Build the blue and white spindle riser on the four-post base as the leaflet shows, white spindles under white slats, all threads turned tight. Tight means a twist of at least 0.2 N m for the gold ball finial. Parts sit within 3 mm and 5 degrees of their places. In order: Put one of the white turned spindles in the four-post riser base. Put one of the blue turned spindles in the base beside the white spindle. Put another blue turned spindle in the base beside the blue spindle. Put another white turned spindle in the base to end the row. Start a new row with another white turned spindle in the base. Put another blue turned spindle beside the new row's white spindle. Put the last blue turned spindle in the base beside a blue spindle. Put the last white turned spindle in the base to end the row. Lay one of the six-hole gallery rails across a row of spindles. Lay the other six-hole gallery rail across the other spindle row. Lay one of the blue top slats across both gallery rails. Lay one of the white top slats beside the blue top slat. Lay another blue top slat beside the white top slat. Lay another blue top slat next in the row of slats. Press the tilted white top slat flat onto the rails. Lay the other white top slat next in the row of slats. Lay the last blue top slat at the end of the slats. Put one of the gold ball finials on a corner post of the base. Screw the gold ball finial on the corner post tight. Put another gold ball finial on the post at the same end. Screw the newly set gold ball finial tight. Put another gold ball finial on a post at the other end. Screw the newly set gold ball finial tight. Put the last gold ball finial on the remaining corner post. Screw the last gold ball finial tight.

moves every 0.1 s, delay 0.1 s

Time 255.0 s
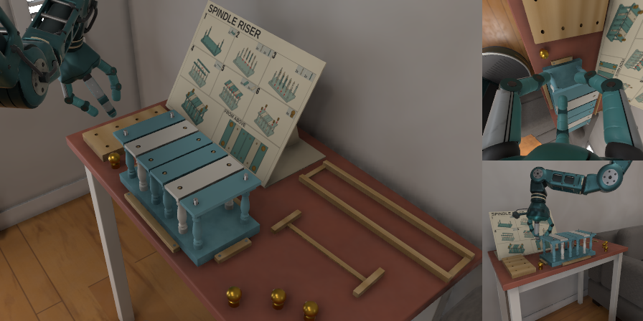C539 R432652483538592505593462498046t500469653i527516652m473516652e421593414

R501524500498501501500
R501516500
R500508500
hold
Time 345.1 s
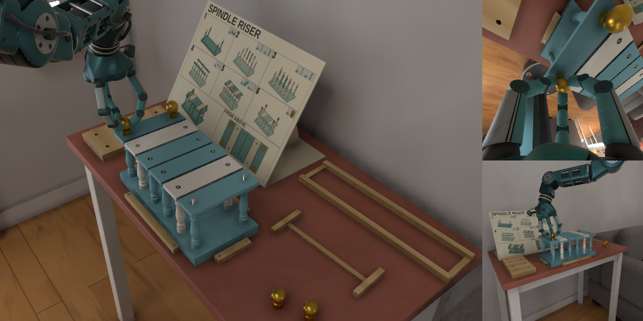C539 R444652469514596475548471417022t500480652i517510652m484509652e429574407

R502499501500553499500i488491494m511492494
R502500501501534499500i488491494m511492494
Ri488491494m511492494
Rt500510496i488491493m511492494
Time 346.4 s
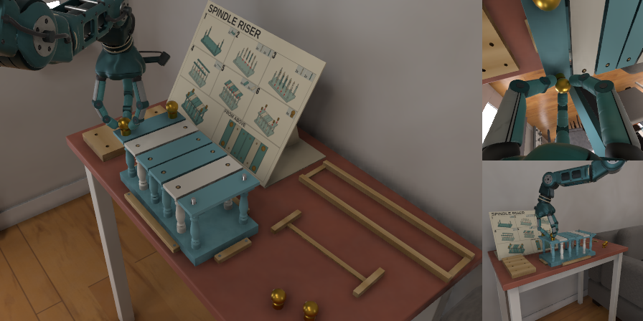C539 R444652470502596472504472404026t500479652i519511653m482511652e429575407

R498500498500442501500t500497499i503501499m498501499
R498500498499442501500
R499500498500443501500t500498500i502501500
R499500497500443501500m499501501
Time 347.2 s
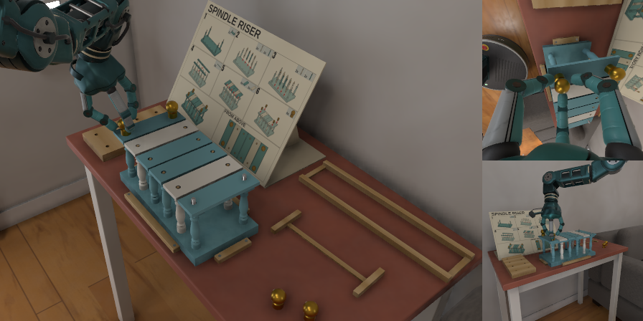C539 R444652469528596508592471526033t500475652i522513652m479512652e429576407

R501499499500443500500
R502500498500443500500
R502500499499443500500
R502500499499443500500
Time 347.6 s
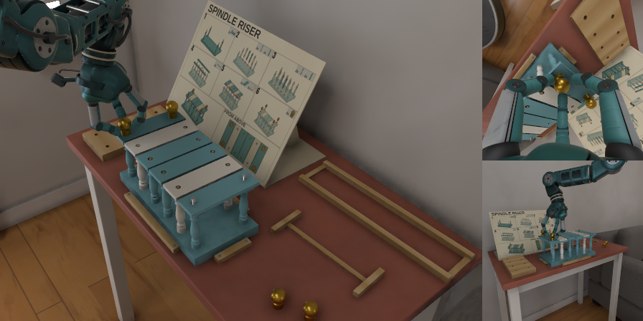C539 R444652469512596527541471586033t500475652i522513652m479512652e429575407

R501499500500443500500
R501500501500443500500
R501500501500443500500
R501500501500443499500
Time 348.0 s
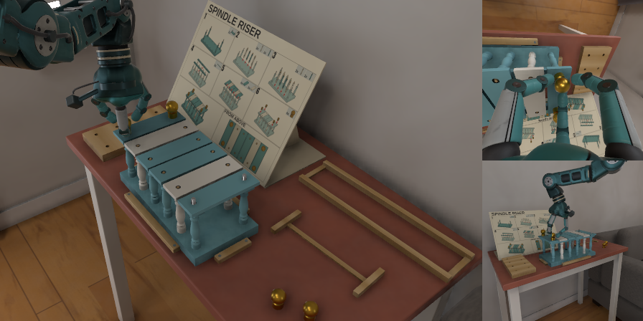C539 R444652469488596527462471588033t500475652i522513652m479512652e429575407

R501500501500443499500
R500500502500442500500
R500500502500442500500
R500500502500443499500
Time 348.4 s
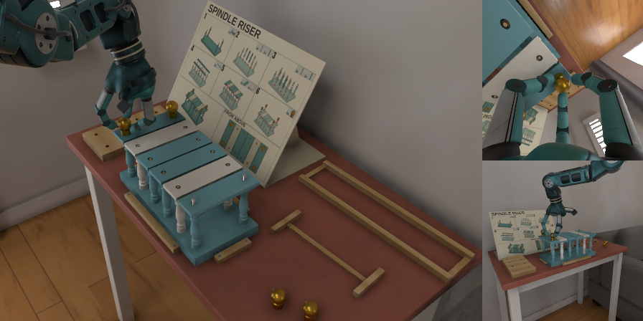C539 R444652469472596508409471529033t500475652i522513652m479512652e429574407

R500500502501443499500
R499500502501443500500
R499500501500447500500
R500500501500467500500
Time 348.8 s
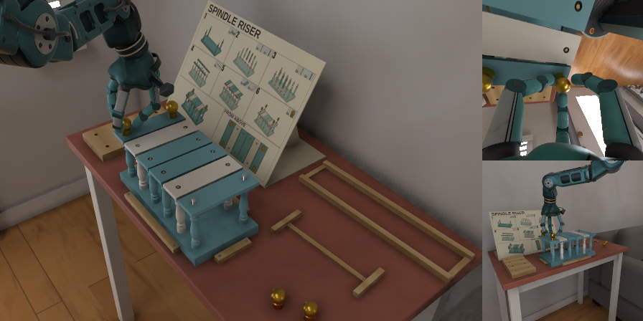C539 R444652469475596485418471451033t500475652i522513652m479512652e429575407

R501500500
hold
hold
Rt500503500i498499500m502499500
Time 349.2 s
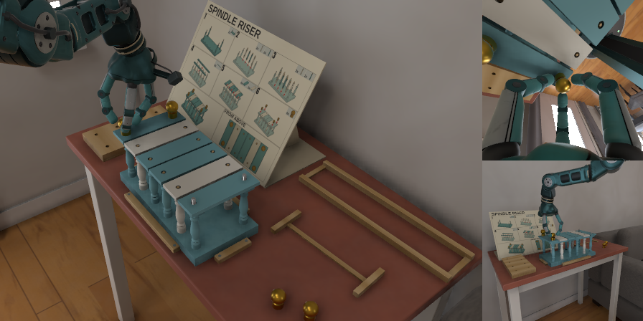C539 R445652470479596481429471436033t500475652i522513652m479512652e429575407

R499500498t500505500i496498500m504498500
Rt500505500
Rt500505500i496498500m504497500
R500500500t500500499i496498500m504497500
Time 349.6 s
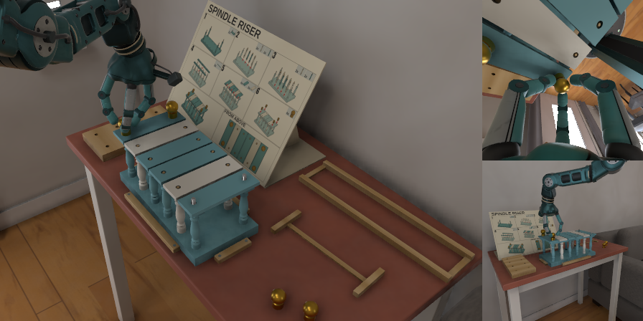C539 R444652469479596481429471436026t500479653i519511652m482511653e429575407

R500500499500504500500i496498500m501500500
R500500498500522500500t500505498i497498498m504498498
R501500498500542500500t500510497i493496496m509495495
R501500498500552500500t500514495i488493493m514492492
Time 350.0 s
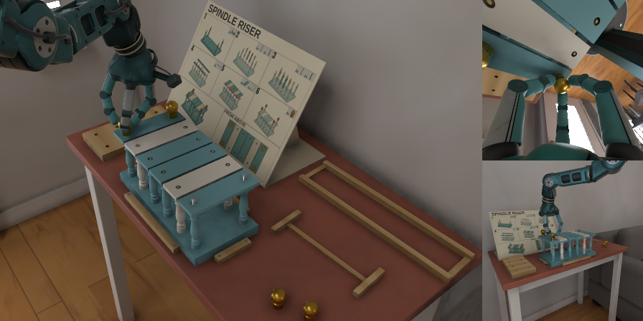C539 R444652469475596486416471453024t500478652i517510652m483510653e429576406

R500500498500554500500t500512495i489493494m512492493
R500500498499555500500t500512495i488493494m514492493
R499499498499555500500
R499499498499554500500
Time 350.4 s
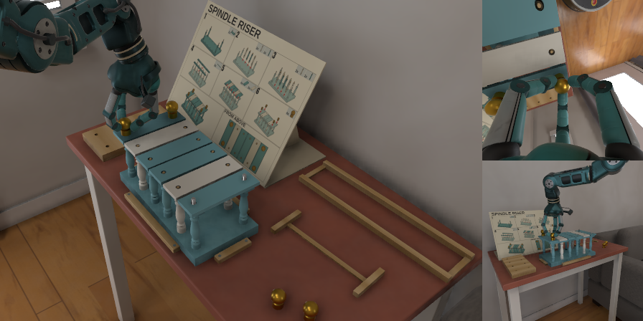C539 R444652469472596509409471528022t500480652i516509652m483510652e429575407

R499500498500554500500
R498500498500554500500
R498499498500554500500
R498500499500554501500
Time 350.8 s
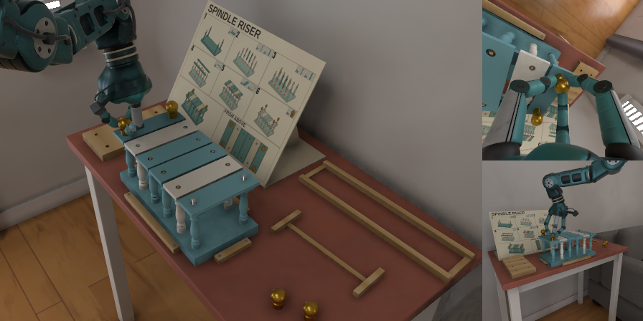C539 R444652469488596526457471586022t500480652i516509652m483510652e429576406

R498500499500554501500
R498499500500555501500
R498500500500555500500
R499500501500554500500
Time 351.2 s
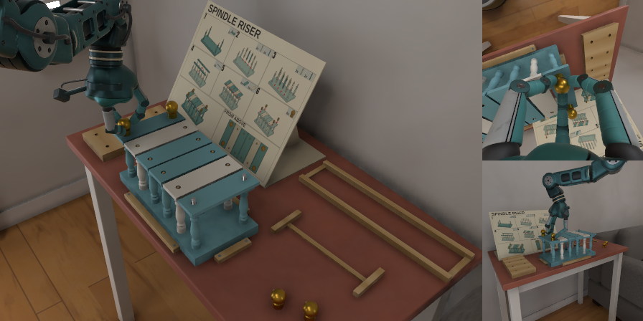C539 R444652469510596527533471590022t500480652i516509652m483510652e429575407

R499500501500554501500
R499500501500555501500
R499500501500555500500m513491493
R499500502501554500500m513491492
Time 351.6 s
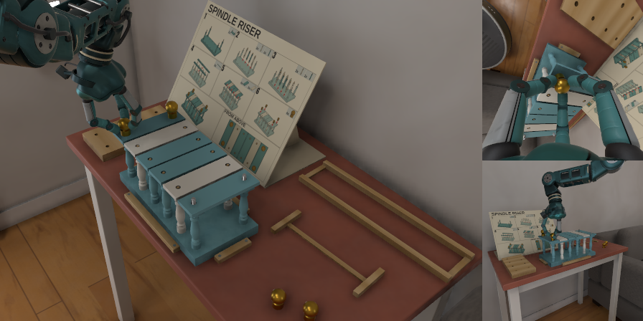C539 R444652469526596511588472538022t500480652i516509652m483510652e429574407

R499500502501551500500i488492494m513491493
R499500501501532500500i488492494m513491493
R499500500501512500500i488492494m513491493
Ri487492493m513491493
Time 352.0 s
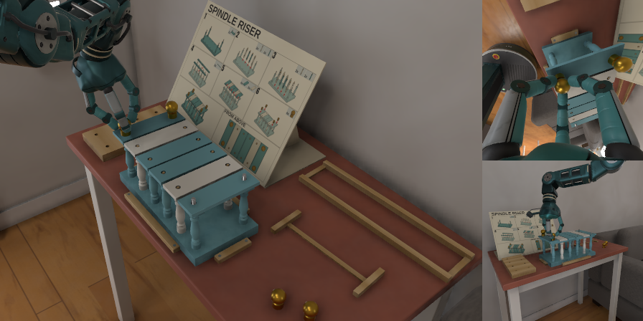C539 R444652469528596495595472484022t500481652i517510652m483510652e429575407

Rt500510496i487492493m513491493
R500499500500502500500t500513494i483490490m516489490
R501499501500510500500t500520490i475485483m525484483
R501500501500520499500t500523487i471483479m529482479
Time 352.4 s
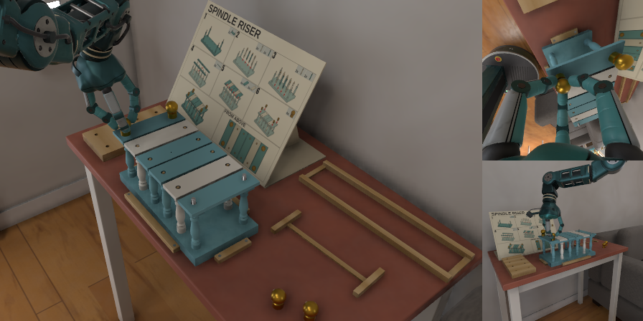C539 R444652469527596494594472480022t500481652i517510652m484510652e429575407

R501499501500525499500m529482479
R501499501500525500500m528482479
R501499501501525500500m528482479
R501499501501526499500m528483479
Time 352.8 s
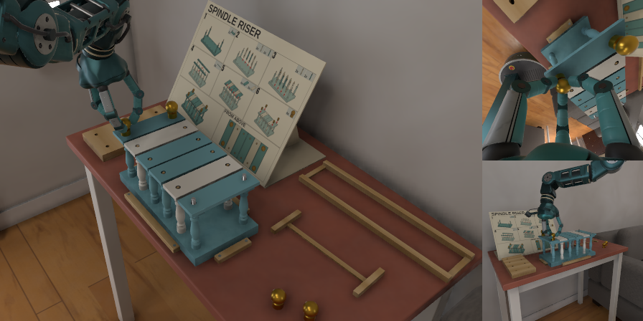C539 R444652469524596484582472450020t500482652i517510652m484509652e429575407

R501499501500526499500
R501499501500526500500
R501499500501526500500
R501499500500526499500
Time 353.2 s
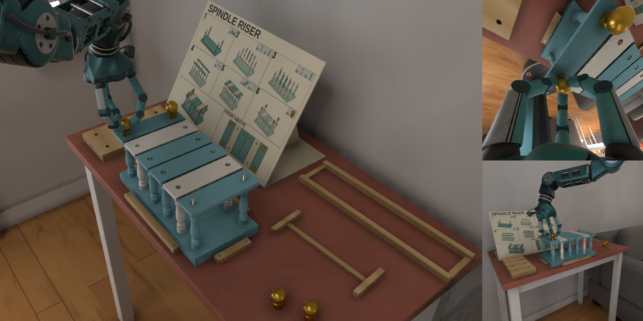C539 R444652469517596477558472424020t500482652i516509651m483510652e429575407

R500499500500527499500
R500499499500527499500t500522488i473484481m530482478
R500499499500527499500
R500499499500527499500t500521489i473485482m532481477
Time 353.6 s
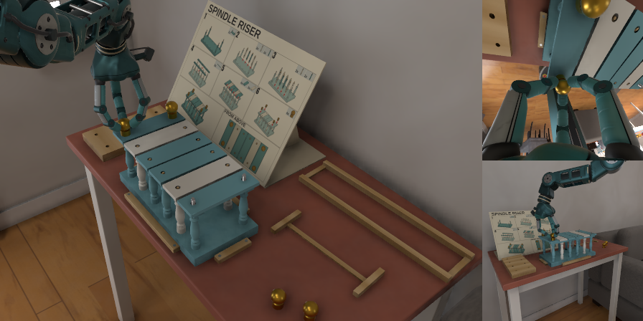C539 R444652470507596472527471408020t500483651i515509651m482510652e429575407

R500499499500527499500i473485482m531481478
R500499499500525499500
R499499499500516500500
R497499499500507500500t500519490i475487483m533480476
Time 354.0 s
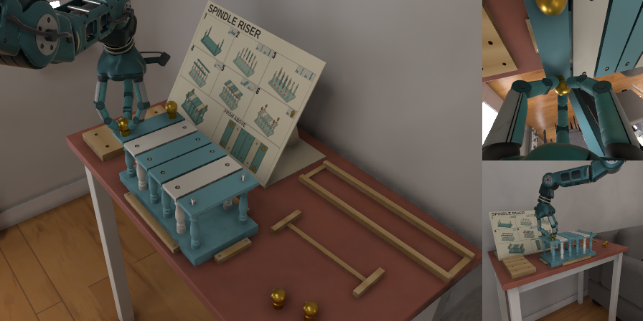C539 R445652470498596472494472404020t500484651i514508650m480511654e429575407

Ri475487483
R497499499i475488483
Rt500515492i480491488m526484483
Rt500505498i493497497m510494496
Rt500499500i501500500m499500500
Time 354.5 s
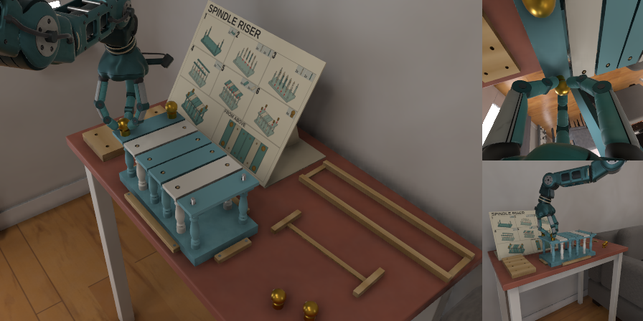C539 R445652470497596472492472404020t500484651i514508651m480511654e429575407

Rt500499500m499501500
R498499499t500499500i500500499m498501500
R498495499t500498499i500500499m498501499
R499489498t500494500i504502500m496502500
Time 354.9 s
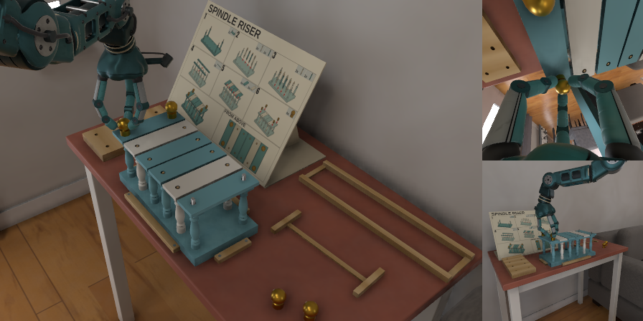C539 R444652470497596472491472404025t500481652i517510652m479512654e429575407

R501480498499498500500t500488500i510506500m493504499
R505474497500495500500t500489501i509505501m495503499
R512474495500489500500t500494501
R520479491499482500500
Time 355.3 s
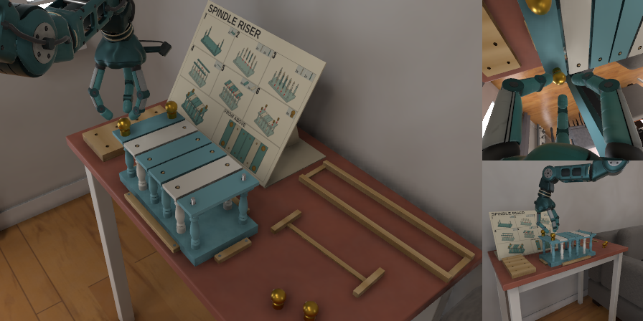C539 R445644469498596472494472404042t500470652i524514651m474515653e429578405

R530486488499474500500i501501501
R536495485500468500500
R539500484500464500500
R541502483499463500500
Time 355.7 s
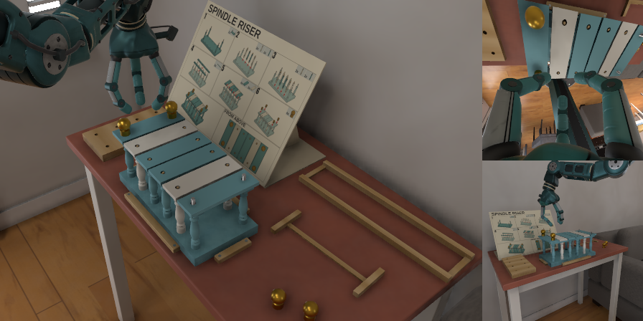C539 R457638464509596473528472408046t500469653i527515652m473516652e435579401

R542502483499462500500
R542503483500462500500
R542503483500462500500
R542502483500462500500
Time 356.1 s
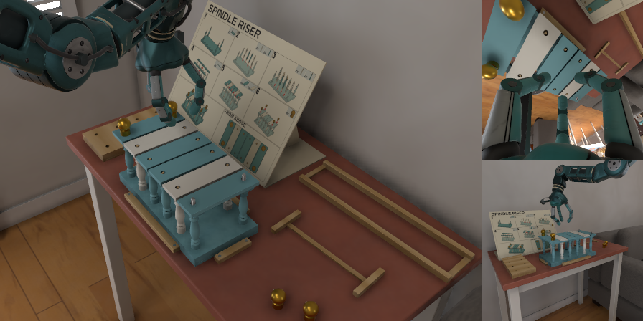C539 R477639456523596483577471443046t500469653i527516653m473516652e446577398

R542502483500462500500
R542502483500462500500
R541503481499462500500
R539502480499462500500
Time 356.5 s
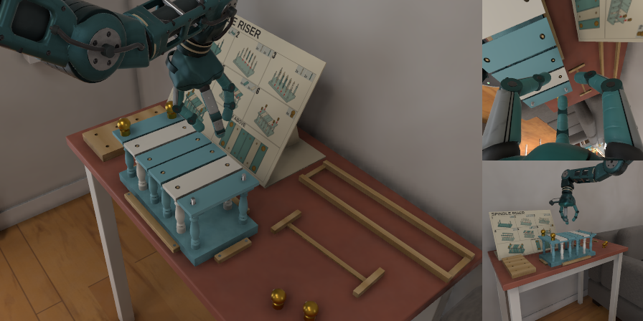C539 R496640449528596498596471493046t500469653i527516653m473516652e457570397

R535502476500462500500
R530502471500462500500
R524503465500462500500
R520502461500462500500
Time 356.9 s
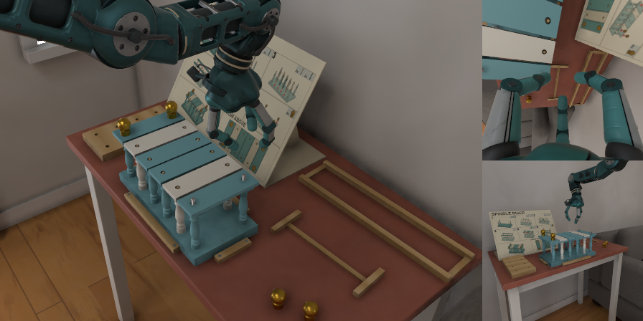C539 R510641438525596514584472546046t500469653i527516653m473516652e465569392

R518502458500462499500
R517503458500461499500
R517503458499462500500
R517503459499462500500
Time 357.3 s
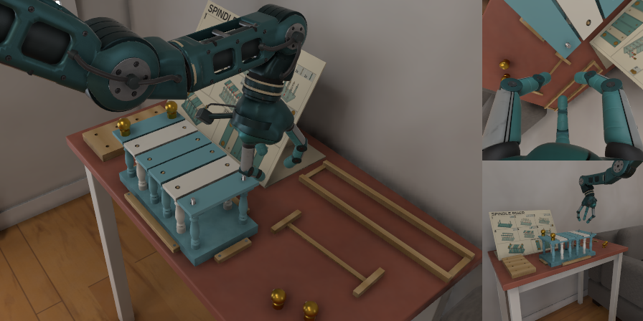C539 R517642423515596525552471580046t500469653i527516653m473516652e465576383

R517503459500462499500
R517503458500462499500
R517502458500462500500
R517503459499462500500
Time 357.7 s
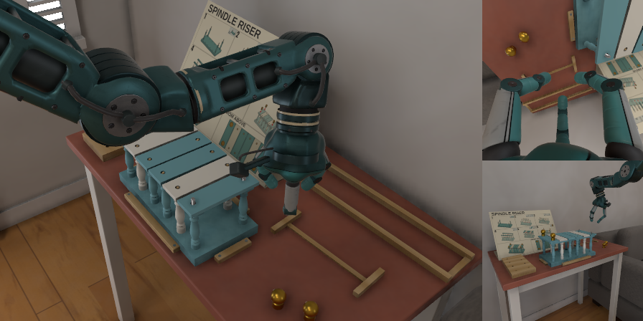C539 R525644402498596529494471595046t500469653i527516653m473516652e467580371

R516505461499464499500
R515507464500466499500
R512509470500473500500
R509510478500480500500
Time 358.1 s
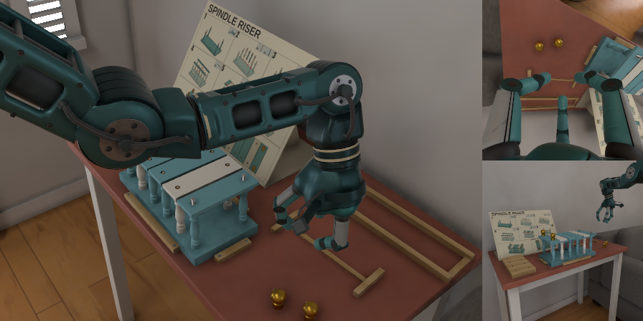C539 R532646386484596524447471580046t500469653i527516653m473516652e470581363

R505509487500488499500
R502508494500494499500
hold
hold
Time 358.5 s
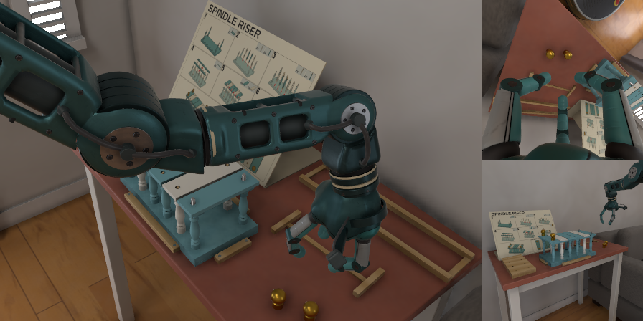C539 R534650381480596521435471570046t500469653i527516653m473516652e471580362

R500500501
hold
R500501500
R500504500e500504500
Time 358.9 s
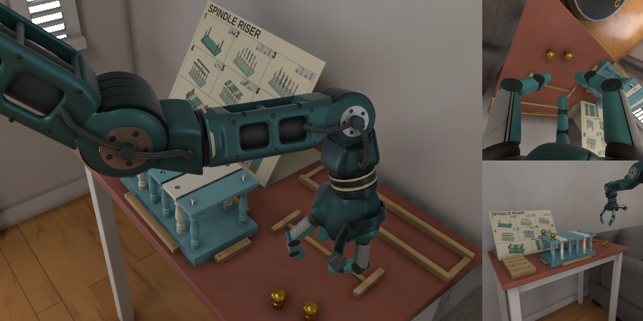C539 R534650381480596521435471570046t500469653i527516653m473516652e471580362

R500510500e500511500
R500518500e500517500
R501524500e501519500
R501526500e501520500
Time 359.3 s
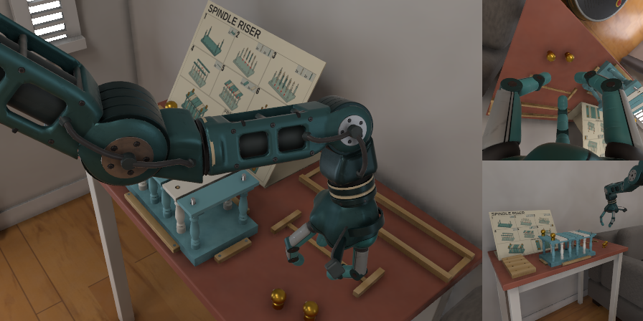C539 R533656381480596521435471570046t500469653i527516653m473516652e471586362

R500524500e501521500
R500521500e500521500
R500519500e499521500
R500519500e500521500
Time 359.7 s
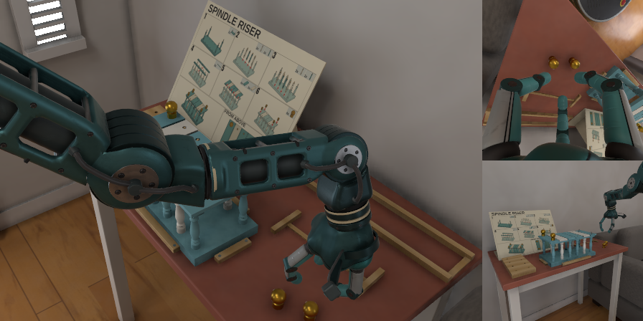C539 R534666381480596521435471570046t500469653i527516653m473516652e471595362

R500520500e500521500
R500521500e500521500
R500519500e499521500
R500513500e499521500
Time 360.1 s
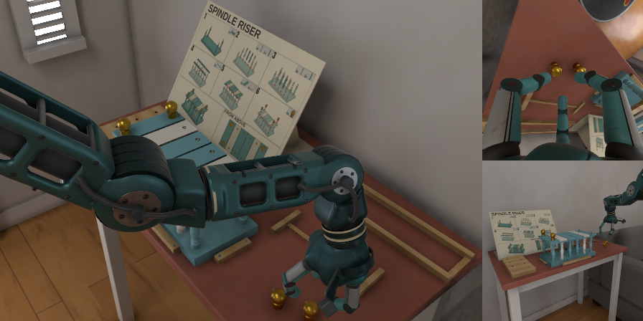C539 R534675381480596521435471570046t500469653i527516653m473516652e471605362

R500505500
hold
hold
hold
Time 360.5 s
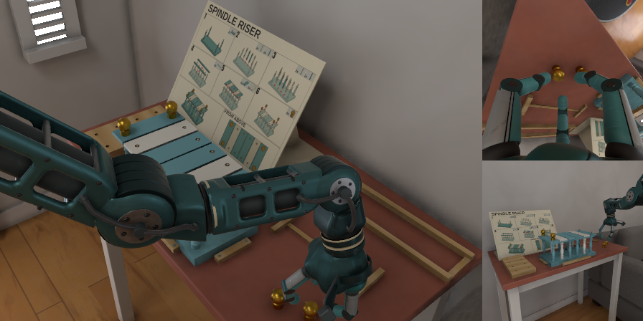C539 R534677381481596521435471570046t500469653i527516653m473516652e471608362

hold
R500504501t500503500i497498500m502499500
R501509501t500505500i495497500m504498500
R501514501t500505500
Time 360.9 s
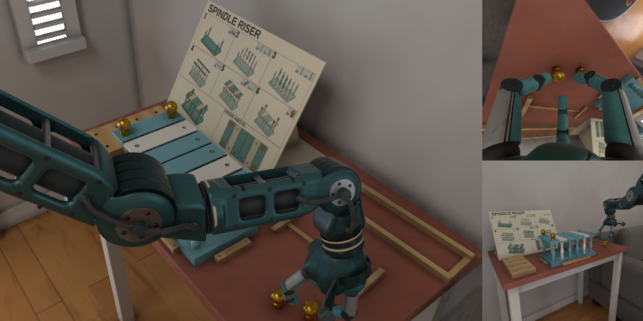C539 R534679381480596521435471570041t500472653i525514653m474515652e472607362

R500517500t500505500i495497500m504498500
R500516500t500505500i495497500m504498500
R500511500t500505500i495497500m504498500
R500505500t500505500i495497500m504498500
